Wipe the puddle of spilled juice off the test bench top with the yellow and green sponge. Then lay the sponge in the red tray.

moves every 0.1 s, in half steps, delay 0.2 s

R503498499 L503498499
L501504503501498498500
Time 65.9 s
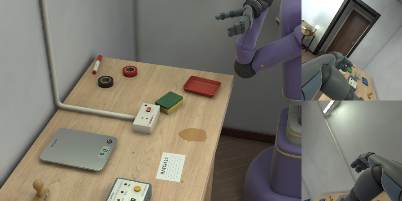C535 R581666700466523409409469526083t517489604i526592607m507592607e615712791 L558681608406522473472500596083t517511604i526408607m507408607e590748650

L496514507502496497500e509512494
L485532516505492492500e514524478
L475552524509488487500e525530487
L466570530512484482500e534532510
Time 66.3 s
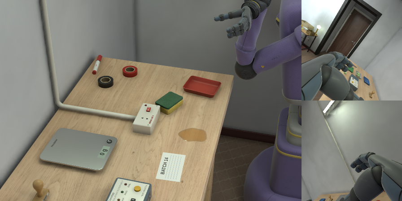C535 R581666700466523409409469526083t517489604i526592607m507592607e615712791 L557684609407524471470499595083t517511604i526408607m507408607e591749650

L463580535513480480500e531528511
L461586539514480478500e523522498
L460586536514480478500e516514498
L458586535514480478500e510508507
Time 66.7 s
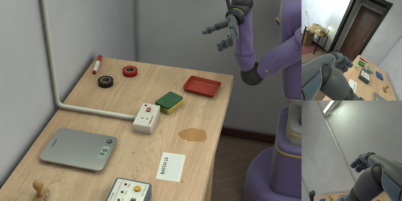C535 R581666700466523409409469526083t517489604i526592607m507592607e615712791 L550701616416539462457496590083t517511604i526408607m507408607e597755649

L459586538516480479500e510500525
L460586536516480479500e510494547
L460586536514480478500e506486556
L460588536514480478500e500476555
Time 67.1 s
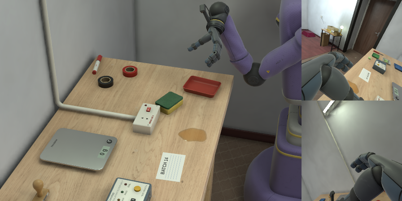C535 R581666700466524409409469526083t517489604i526592607m507592607e615712791 L540721624431556455443495582083t517511604i526408607m507408607e600757651

L458588535516480479500e492466549
L461584534516480479500e485460542
L465576532513482480500e477456533
L474558526510488485500e477462521
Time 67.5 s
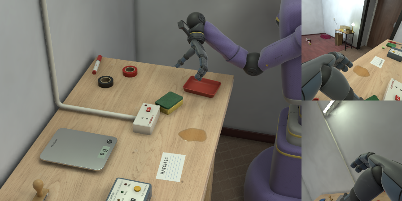C535 R581666700466523409409469526083t517489604i526592607m507592607e615712791 L532741632448571452430497571083t517511604i526408607m507408607e600753663

L483536515508492491500e482472510
L493518507e488484504
hold
hold
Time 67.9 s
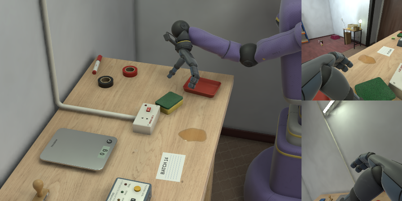C535 R581666700466523409409469526083t517489604i526592607m507592607e615712791 L527752636460578453424500565083t517511604i526408607m507408607e596745668

L503496499500500500500
hold
L499498497t500499500i500501500
L495502492t500494502i500504501m500502501
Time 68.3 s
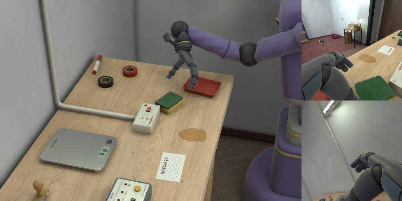C535 R581666700466523409409469526083t517489604i526592607m507592607e615712791 L526753637460579453424500564083t517511604i526408607m507408607e596745668

L488506485t500499500i500501500m500501500e486498481
L479514474e476498463
L471522464e471494453
L471528464e472492455
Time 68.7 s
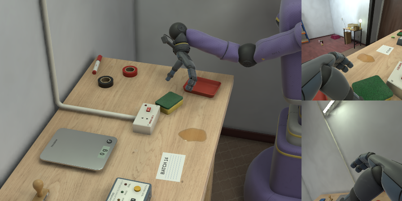C535 R581666700466523409409469526083t517489604i526592607m507592607e615712791 L524754635460579453424500564083t517508605i526410607m507410607e595745666

L475534472e477494462
L483536482e485498469
L493532488e490500475
L500524493e493500481
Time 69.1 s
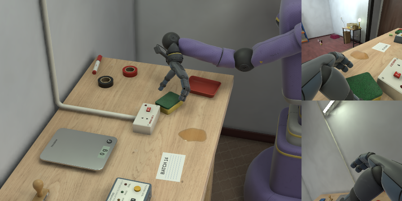C535 R581666700466524409409469526083t517489604i526592607m507592607e615712791 L518762628461579452423501564083t517509604i526409607m507409607e590744657

L500516496e494498487
L501508498e493498496
hold
hold
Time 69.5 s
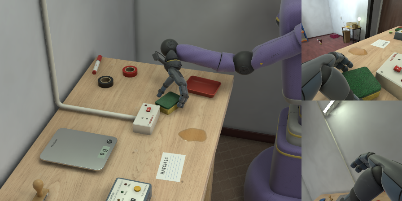C535 R581666700466523409409469526083t517489604i526592607m507592607e615712791 L517767627461579452423501564083t517510604i526409607m507409607e589745653

hold
hold
hold
L504494500
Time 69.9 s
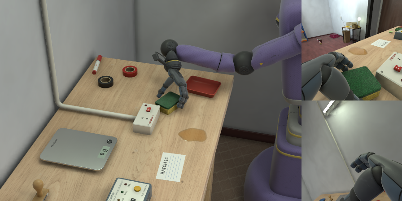C535 R581666700466523409409469526083t517489604i526592607m507592607e615712791 L517767627461579453423500564083t517510604i526409607m507409607e589745652

hold
hold
L503496499
hold
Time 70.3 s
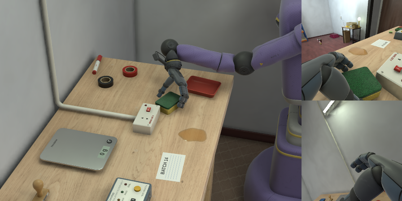C535 R581666700466523409409469526083t517489604i526592607m507592607e615712791 L517767627461579453423500564083t517510604i526409607m507409607e589746653

hold
Lt500485501i500512500m500512500
hold
Lt500492501i500511500m500511500
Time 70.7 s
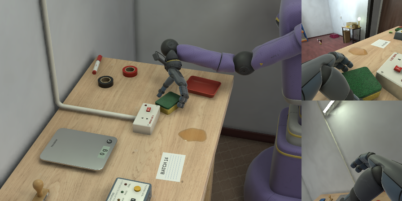C535 R581666700466523409409469526083t517489604i526592607m507592607e615712791 L517767627461579453423500564083t517509604i526410607m507410607e589746653

Lt500495500i500504500m500504500
Li500505500m500505500
Lt500494500i500502500m500501500
Lt500488500i500507500m500503500
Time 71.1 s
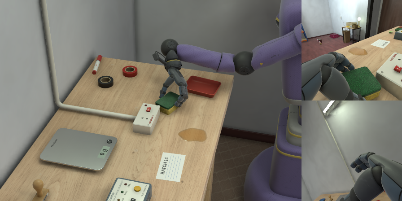C535 R581666700466523409409469526083t517489604i526592607m507592607e615712791 L517767627461579453423500564061t517497606i526421607m507421607e589746653

Lt501481499i500511499m500506500
Lt501481498i500513498m500507499
Lt500486498m500506499
Lt500491499i500508499m500505500
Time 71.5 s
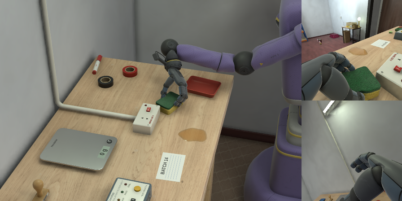C535 R581666700466523409409469526083t517489604i526592607m507592607e615712791 L517767627461579453423500564047t517488606i526426607m507426607e589745653

Lt499495500
Lt500497500i500504500
Lt499498500
Li500503500m500502500
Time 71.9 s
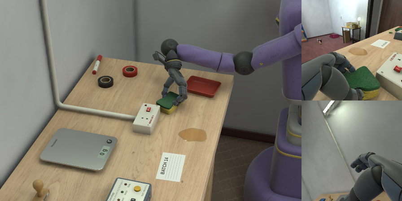C535 R581666700466523409409469526083t517489604i526592607m507592607e615712791 L517767627461579453423500564040t517485606i526429606m507429606e589745653

Lt499498500i500502500m500502500
L506492499
L511482498t500498500m500501500
L517466496e503502509
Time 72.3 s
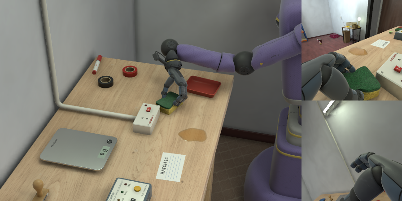C535 R581666700466523409409469526083t517489604i526592607m507592607e615712791 L517767627461579453423500564043t517487606i526429607m507429607e589745653

L523446494i500502500e509500523
L529442488500506500500e516510520
L532454476500514500500e520526499
L531470463500522500500e526540474
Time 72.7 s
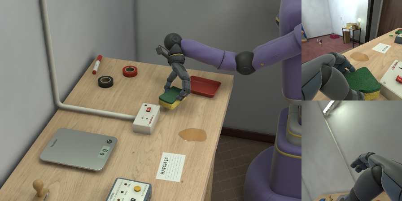C535 R581666700466523409409469526083t517489604i526592607m507592607e615712791 L520759626460579453424500565045t517489606i526429607m507429607e591747655

L527484455499528502500e530548453
L526494452497532501500e535550446
L524498451498536499500e539544451
L524500451500536500500t500497500e541538455
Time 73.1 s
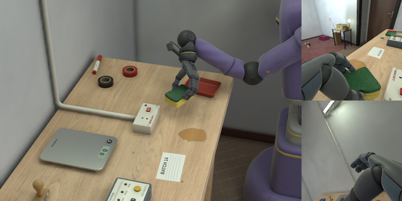C535 R581666700466523409409469526083t517489604i526592607m507592607e615712791 L526754618452579461437500578045t517489606i526428607m507428607e597755650

L523502450499534502500
L518508450499534502500
L515514450500534500500
L510520452500532500500
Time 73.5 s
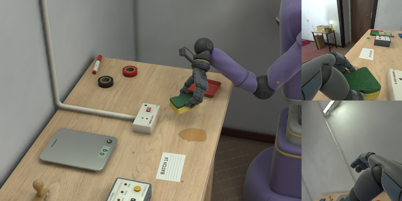C535 R581666700466523409409469526083t517489604i526592607m507592607e615712791 L530755607444579475460500592046t517490606i526428607m507428607e607765640

L505524451499532502500i500502500
L504522460499528502500
L504516472500520500500
L503510485500510500500
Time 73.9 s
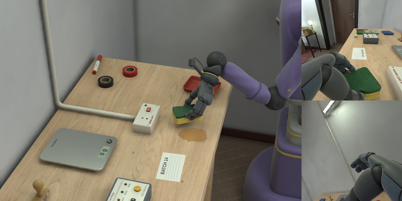C535 R581666700466524409409469526083t517489604i526592607m507592607e615712791 L532761597439579490484500599046t517490606i526428607m507428607e616770630

L502502494
hold
L502496501500500500500
hold
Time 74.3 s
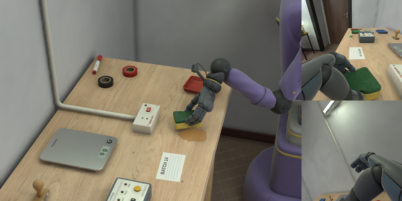C535 R581666700466524409409469526083t517489604i526592607m507592607e615712791 L532763594439579494490500600046t517490606i526428607m507428607e620772626

L502502501
L501512498
L498520492
L496522483
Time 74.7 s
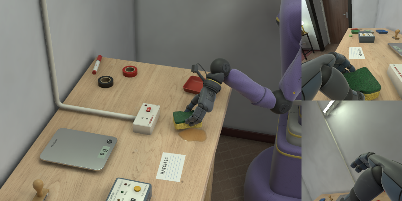C535 R581666700466524409409469526083t517489604i526592607m507592607e615712791 L532764594439579494491500600046t517490606i526428607m507428607e620772626

L495514468
L492504450
L490498439
L492496435
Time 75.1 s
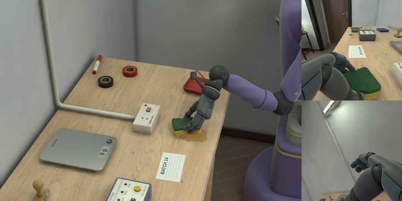C535 R581666700466524409409469526083t517489604i526592607m507592607e615712791 L530768589439579494490500600046t517490606i526428607m507428607e621772624

L502496442
L518496457e504502493
L538496477e518510512
L554496497e538516508
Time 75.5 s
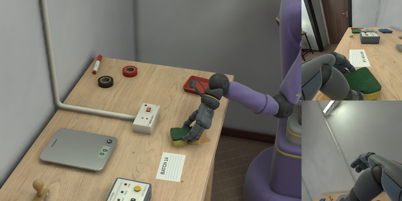C535 R581666699466524409409469526083t517489604i526592607m507592607e615712791 L529768575439579494491500600046t517490606i526428607m507428607e620770617

L556496517e547516502
L545496536
L532496554498500499500
L522498566
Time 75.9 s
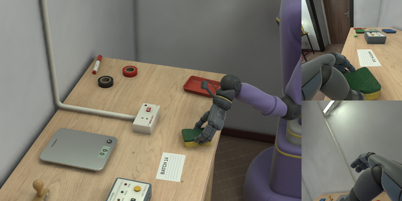C535 R581666699466524409409469526083t517489604i526592607m507592607e615712791 L540768576439579494491500600046t517490606i526428607m507428607e627773618

L517498566
L513496561
L511484550
L508466536
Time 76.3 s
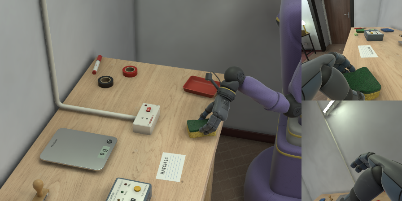C535 R581666700466524409409469526083t517489604i526592607m507592607e615712791 L544768589439579494490500600046t517490606i526428607m507428607e632775625

L505458525
L504464517
L502476511
L502488504
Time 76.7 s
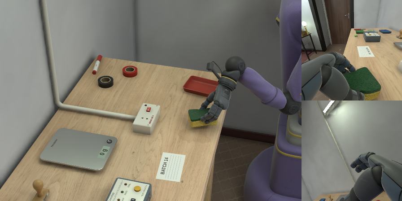C535 R581666700466524409409469526083t517489604i526592607m507592607e615712791 L545762597439579494490500600046t517490606i526428607m507428607e630775629

hold
L503496499
hold
L502492504500502500500
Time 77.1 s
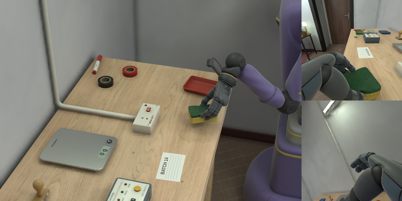C535 R581666700466524409409469526083t517489604i526592607m507592607e615712791 L545760598439579494491500600046t517490606i526428607m507428607e628775630

L503482514
L504478531502506501500
L507478552500512500500
L510484573500520500500
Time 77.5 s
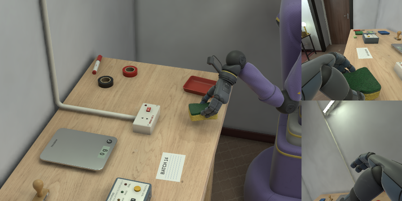C535 R581666700466524409409469526083t517489604i526592607m507592607e615712791 L545758600439579495492500600046t517490606i526428607m507428607e628775630

L510492592500526500500
L510498602500528500500
L512498607500530500500
L512498607502530501500e514504511
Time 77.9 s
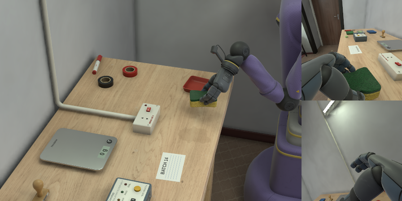C535 R581666700466524409409469526083t517489604i526592607m507592607e615712791 L547755617439579505508500600046t517490606i526428607m507428607e629775635

L510498606502530501500e505502496
L509498596500528500500e502500504
L510500585501524498500e504498517
L508504565501518498500e506500516
